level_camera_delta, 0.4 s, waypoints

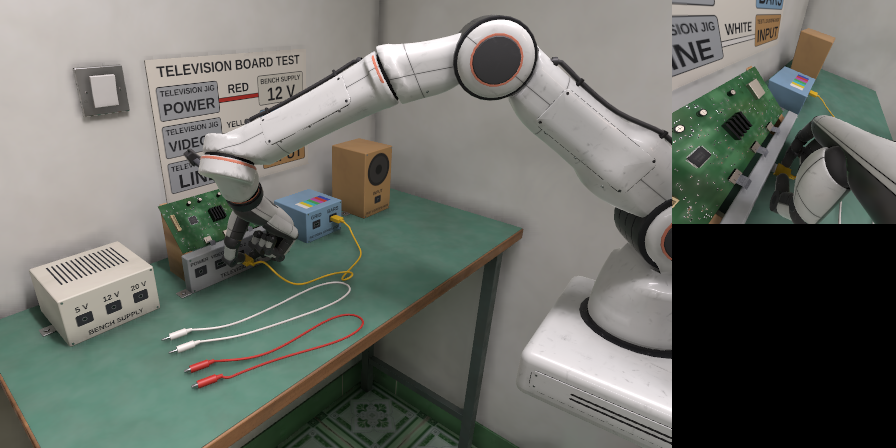R -186 475 855, -34 94 6, 63 18 75, 4, tips 25 49 153, 26 84 157, 9 64 89, -15 61 79, -32 59 72. Base. Camera 508, 0 41 91, 100 0 0

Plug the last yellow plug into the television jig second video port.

R498499501499501499496t501503499i501495497m500498505r500498505l502499504 B500500500
